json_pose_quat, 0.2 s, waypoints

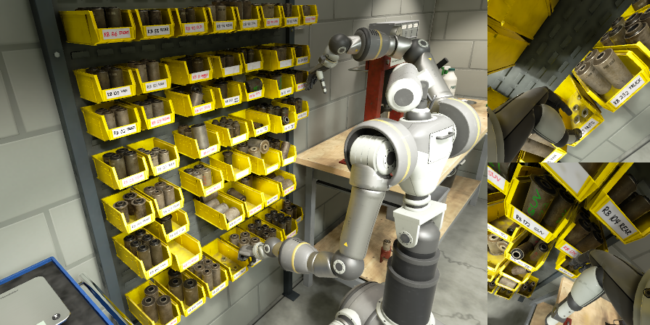R 546 -26 1334, 0 0 -100, 100 0 0, 81, tips 13 -10 103, 18 89 104, 3 90 105, -11 90 102, -24 88 86. L 508 378 696, 27 16 -95, -93 -21 -30, 16, tips 13 -20 104, 13 -59 105, 6 -37 59, -8 -34 51, -18 -33 47. Camera -467 989 1619, 78 -50 -39, -56 -83 -5
{"right": {"position": [0.546, -0.026, 1.334], "rotation": [0.000, -0.707, -0.707, 0.000], "gripper": 0.081, "thumb": [0.013, -0.010, 0.103], "index": [0.018, 0.089, 0.104], "middle": [0.003, 0.090, 0.105], "ring": [-0.011, 0.090, 0.102], "little": [-0.024, 0.088, 0.086]}, "left": {"position": [0.508, 0.378, 0.696], "rotation": [0.148, -0.775, 0.612, -0.055], "gripper": 0.016, "thumb": [0.013, -0.020, 0.104], "index": [0.013, -0.059, 0.105], "middle": [0.006, -0.037, 0.059], "ring": [-0.008, -0.034, 0.051], "little": [-0.018, -0.033, 0.047]}}

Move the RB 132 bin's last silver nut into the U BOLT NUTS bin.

{"left": {"position": [0.472, 0.370, 0.702], "thumb": [0.013, -0.019, 0.104], "index": [0.013, -0.058, 0.105], "middle": [0.006, -0.036, 0.062], "ring": [-0.008, -0.034, 0.053], "little": [-0.018, -0.033, 0.048]}}
